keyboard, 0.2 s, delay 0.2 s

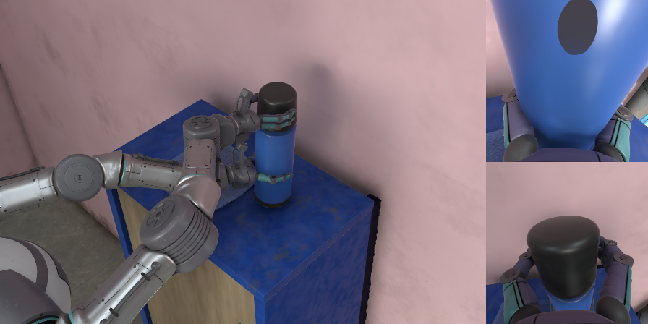R 23 673 906, 74 13 66, 66 6 -75, 66, tips 0 -40 96, 8 36 97, -8 36 97. L 28 825 918, 93 10 36, 36 0 -93, 62, tips 0 37 96, 8 -36 98, -8 -36 96. Camera 2088, -4 66 75, 100 6 0

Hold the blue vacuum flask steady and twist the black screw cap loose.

R> d1 i1 q16 l1 x14 thumb 0 -10 4 index 0 7 2 middle 0 7 2 L> x15
